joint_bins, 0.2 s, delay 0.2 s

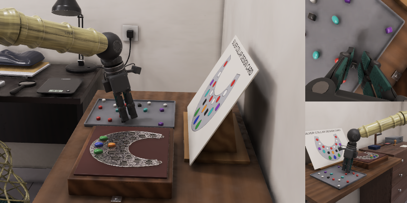R joints 120 37 59 107 -79 -60 35, 764 -97 876, 22 12 -97, 48 -88 0, 21. Torso joints 484. Base. Camera 1123 -1292 1380, -21 91 -35, 97 23 1

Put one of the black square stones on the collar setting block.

128 128 128 128 128 128 128 48 128 128 128 128
